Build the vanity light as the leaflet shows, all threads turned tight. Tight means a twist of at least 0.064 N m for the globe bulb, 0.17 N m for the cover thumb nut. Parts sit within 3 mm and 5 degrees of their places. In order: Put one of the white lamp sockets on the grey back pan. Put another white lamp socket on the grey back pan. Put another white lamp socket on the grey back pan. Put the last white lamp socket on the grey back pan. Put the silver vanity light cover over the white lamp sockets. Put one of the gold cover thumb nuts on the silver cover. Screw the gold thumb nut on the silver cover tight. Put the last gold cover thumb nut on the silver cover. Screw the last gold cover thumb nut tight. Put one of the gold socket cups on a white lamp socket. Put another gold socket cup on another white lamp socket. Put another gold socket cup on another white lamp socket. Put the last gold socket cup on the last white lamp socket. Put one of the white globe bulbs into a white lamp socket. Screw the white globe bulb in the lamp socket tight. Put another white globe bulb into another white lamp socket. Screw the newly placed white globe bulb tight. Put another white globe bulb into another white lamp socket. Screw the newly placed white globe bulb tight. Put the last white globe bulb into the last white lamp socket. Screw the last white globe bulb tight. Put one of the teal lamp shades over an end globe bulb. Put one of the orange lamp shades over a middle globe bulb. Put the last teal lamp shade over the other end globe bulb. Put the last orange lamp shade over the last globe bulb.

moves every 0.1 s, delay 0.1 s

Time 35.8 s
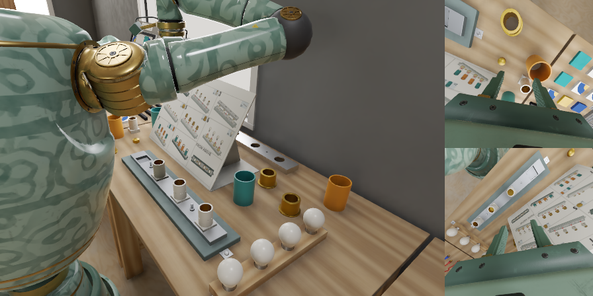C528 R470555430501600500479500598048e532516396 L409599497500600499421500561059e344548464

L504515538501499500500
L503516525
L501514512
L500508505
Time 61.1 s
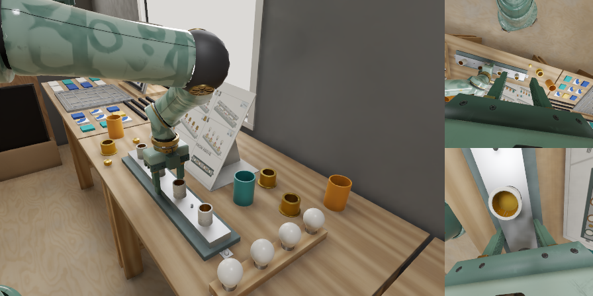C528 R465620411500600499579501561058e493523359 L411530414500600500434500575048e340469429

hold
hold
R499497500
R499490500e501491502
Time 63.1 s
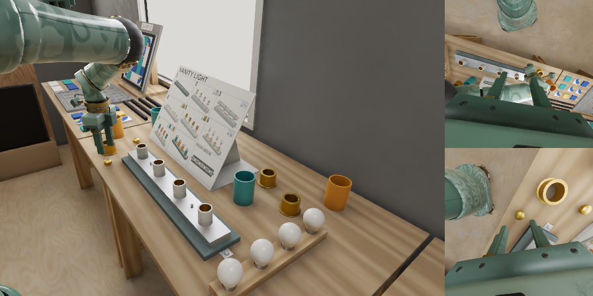C528 R408611445500600499513501599046e450523396 L411530414500600500434500575048e340469429

hold
hold
hold
R501512499
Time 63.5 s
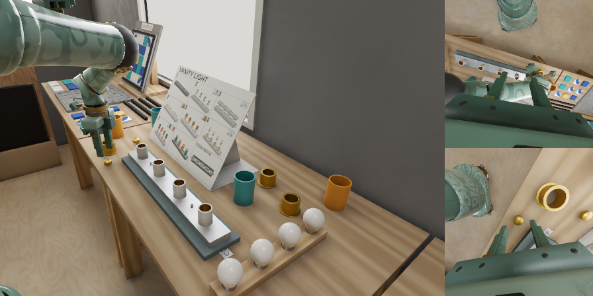C528 R408613446500600500512500599046e448524396 L411530414500600500434500575048e340469429

R501524499
R501527499
R500522499501500500460
R500513499501500500460
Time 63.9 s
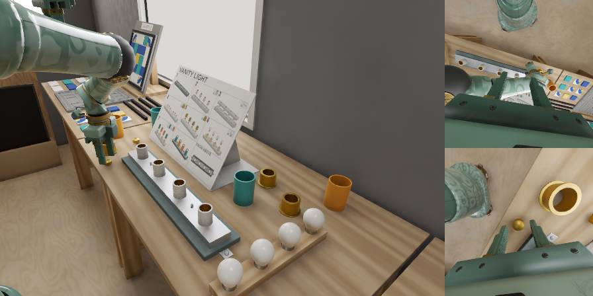C528 R408621446500600499513501599046e445530395 L411530414500600500434500575048e340469429

R500504499500500500471
hold
R501500499
R503491497
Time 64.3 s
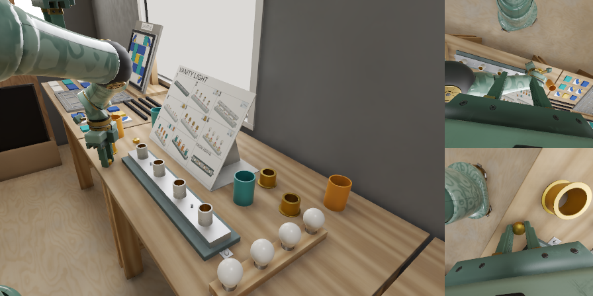C528 R408624446500600500513500599024e444532395 L411530414500600500434500575048e340469429

R507480494500498500500
R519470485500490500500
R531466475500482500500
R540466467499479500500
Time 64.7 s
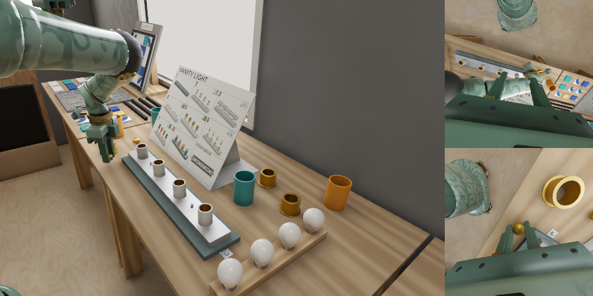C528 R412617443500600501506499600024e453525394 L411530414500600500434500575048e340469429

R545469463499478500500
R547476462499477500500
R549483460499475499500
R551489459499472499500
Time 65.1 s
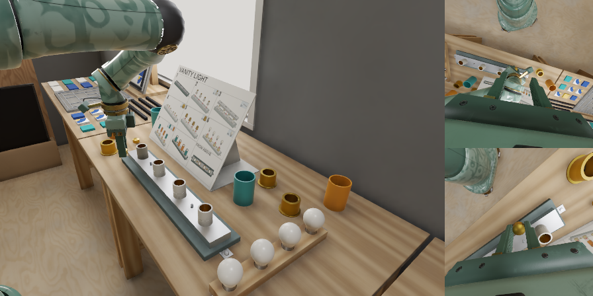C528 R431604428500600501473499596024e475511383 L411530414500600500434500575048e340469430

R552492459498469499500
R552496459498470499500e536496448
R552498458499471499500e534506441
R552500458499472499500e528507439
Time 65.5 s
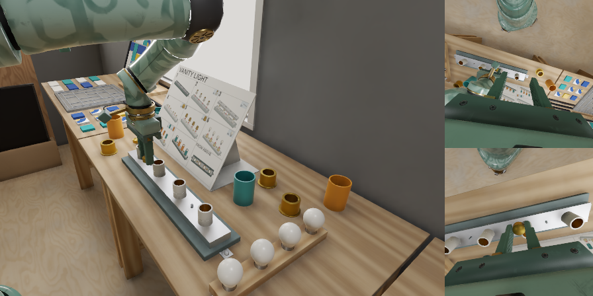C528 R454600411500600501435500576024e492505364 L411530414500600500434500575048e340469430

R552500459499472499500e521508439
R549504461499472499500
R543509465499474499500
R528514478500485500500
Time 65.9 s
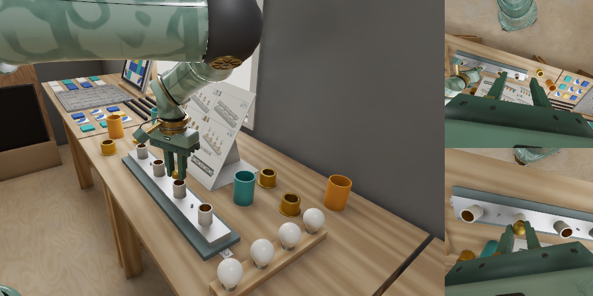C528 R476601395500600500409500542024e502508338 L411529414500600500434500575048e340468430

R513515490500495500500
R505510496
R501503499
hold
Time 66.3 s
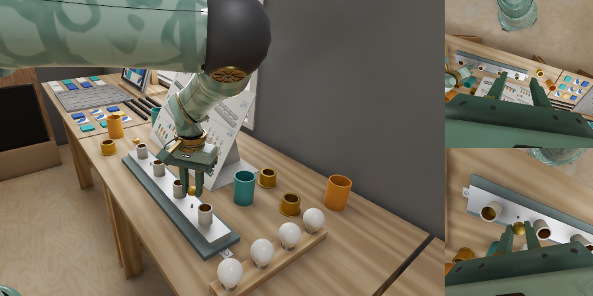C528 R484607388500600500404500529024e503510332 L411530414500600500434500575048e340469430

hold
R498508498
R497516496500500499500
R498516496
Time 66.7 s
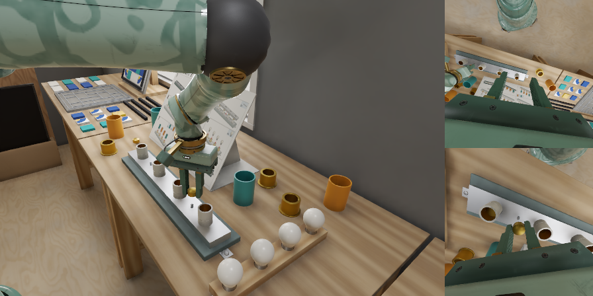C528 R484608388500600500404500529024e503510332 L411530414500600500434500575048e340468429

R499511498
R499506499
hold
hold
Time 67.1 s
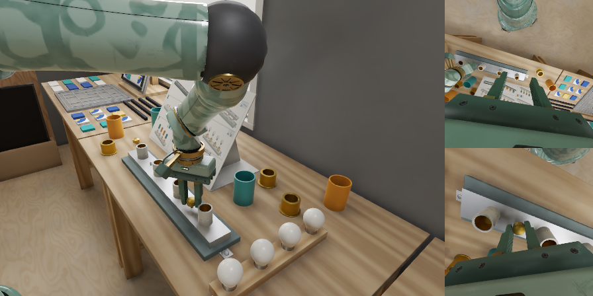C528 R483614387501600500404501529024e502513334 L411530414500600500434500575048e340468429

hold
R500501500
R500503500500504500500
R499503500501523500500
R499502500501543500500e500511492
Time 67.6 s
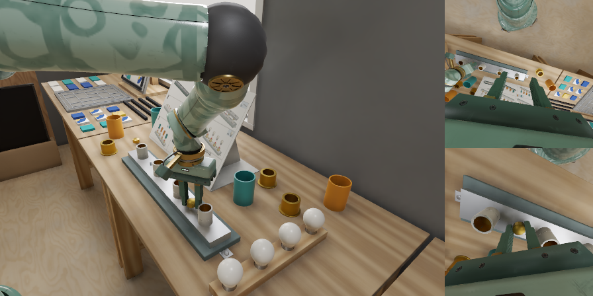C528 R483614387501600500405501532024e502513334 L411530414500600500434500575048e340468429

R500502500501553501500
R500502500501555501500
R500502500501556501500
R500502500501556501500
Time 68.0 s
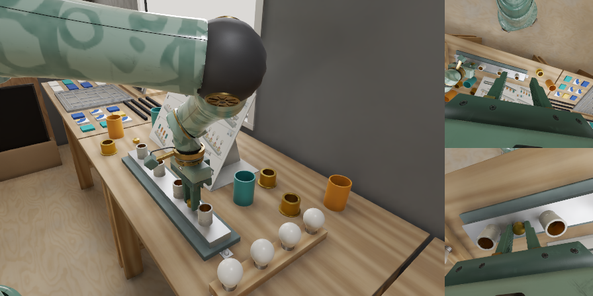C528 R483614387501600500450500586024e502517331 L411530414500600500434500575048e340469430

R500502500501556500500
R500502500501555500500
R500502500501555501500
R500502500501555500500
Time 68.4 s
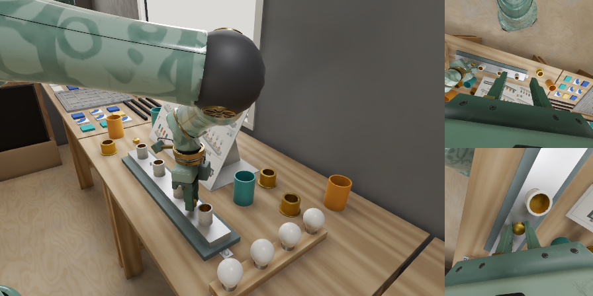C528 R483614387501600499530500595024e502520329 L411530414500600500434500575048e340469429

R500502499501555500500e500502497
R500502499501556500500
R500502499501556500500
R500502499501555500500
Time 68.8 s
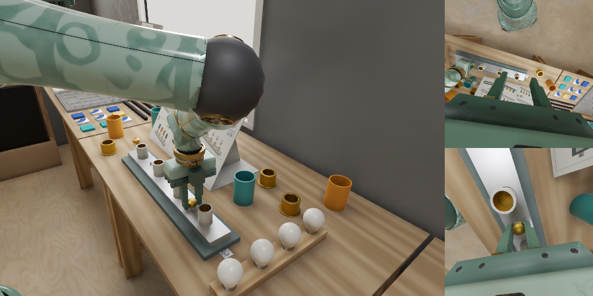C528 R483615387500600499591500542024e502521328 L411530414500600500434500575048e340469429

R499502499501556500500
R499502499501556500500
R499502499501556500500
R499502499500555501500
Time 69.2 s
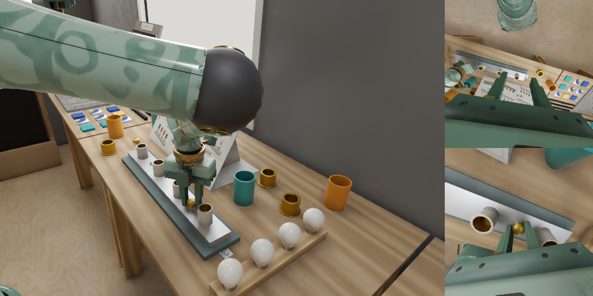C528 R483615387501600500592500461024e501524326 L411530414500600500434500575048e340469429

R499502499500555501500
R499502499501556501500e499503499
R499502499501556501500
R499502500500555500500
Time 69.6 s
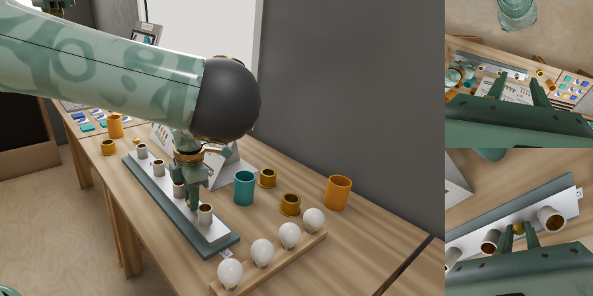C528 R483615387500600500534500406024e501526325 L411529414500600500434500575048e340468429

R499502500500555500500
R499502500501555501500
R500502500501556501500
R500502500501556500500
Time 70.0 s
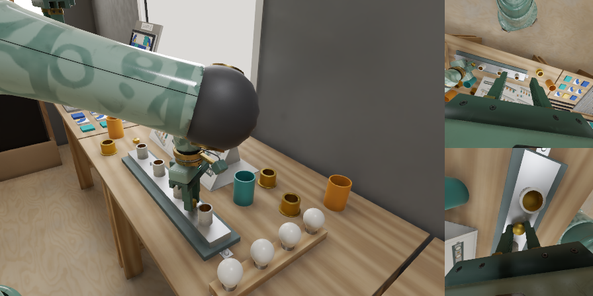C528 R483615387500600500454500411024e501528324 L411530414500600500434500575048e340468429

R500502500501555500500e499503498
R500502500501552500500
R500502500501532500500
R500502500501512500500
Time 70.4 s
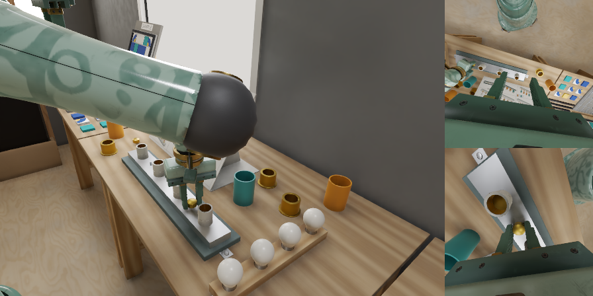C528 R483615387501600500404501473024e500530323 L411529414500600500434500575048e340468429

hold
hold
R500502500500500500510
R500502500500500500509
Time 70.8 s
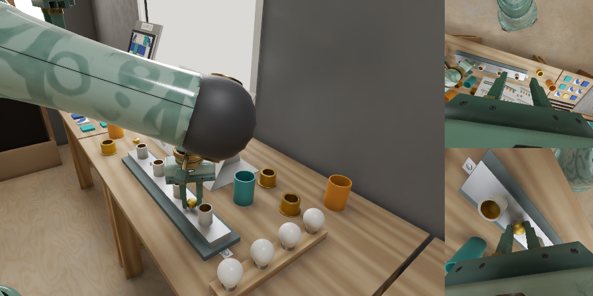C528 R483615387500600501401501483024e500530323 L411530414500600500434500575048e340468430

R499500500500496500500
R499499499500477500500
R500499499499457500500
R500500499499448499500
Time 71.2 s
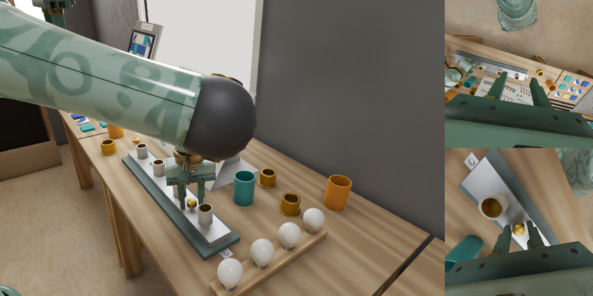C528 R483615387500600501405500469033e500530323 L411530414500600500434500575048e340468430

R500499500500446499500
R500499500499446500500
R500499500499446500500
R500500500500445499500e502493504
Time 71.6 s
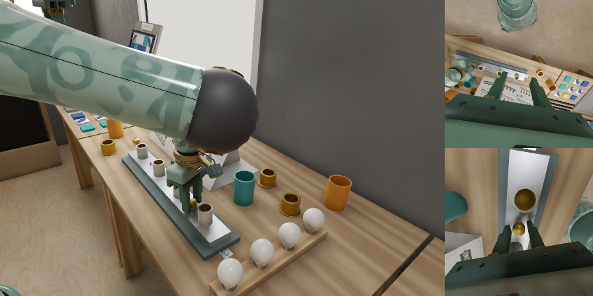C528 R483615387500600500456500410033e500528324 L411530414500600500434500575048e340468429

R499500499500445499500
R499499500499446500500
R500499500499446500500
R500500499499446500500
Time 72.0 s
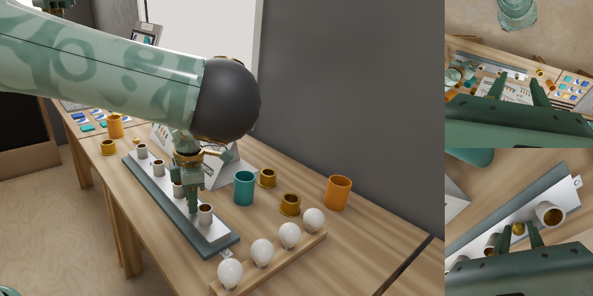C528 R483615387500600500537500407033e501526325 L411530414500600500434500575048e340468429

R500500500500446500500
R500500500500445500500
R500499500500446499500e501494506
R499499500499446499500
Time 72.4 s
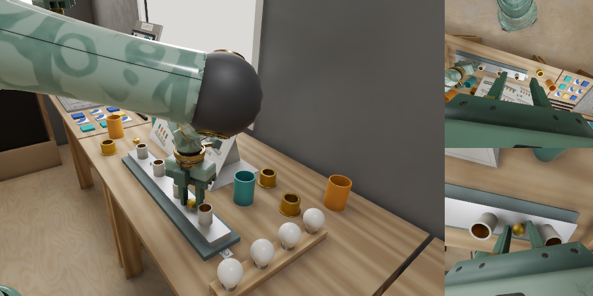C528 R483615387500600500593500464033e501524326 L411530414500600500434500575048e340468429

R499499500499446500500
R500500500499445500500
R500500499500445500500
R499499499500446500500
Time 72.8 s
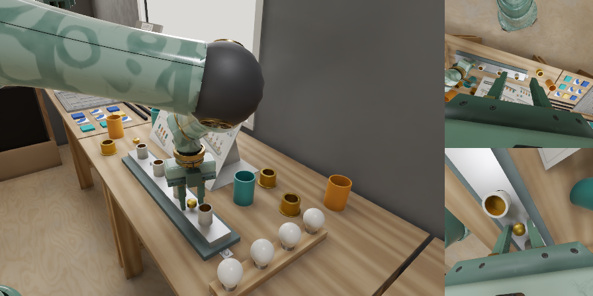C528 R483615387501600500590500544033e502522328 L411530414500600500434500575048e340469429

R500499500499447500500
R500500500499446499500e501493506
R500500500500446499500
R499499500500445500500
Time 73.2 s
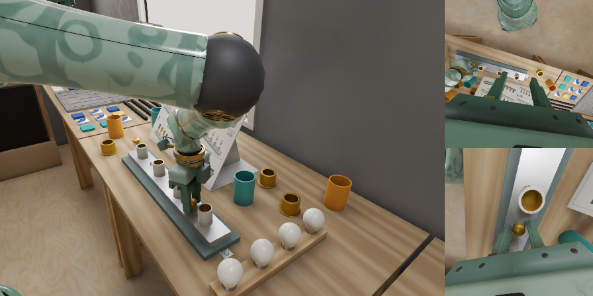C528 R483615387501600500530500596033e502520330 L411530414500600500434500575048e340469429

R499499499499445500500
R500499500499446500500
R500500500499446500500
R500500500499446499500e500493506
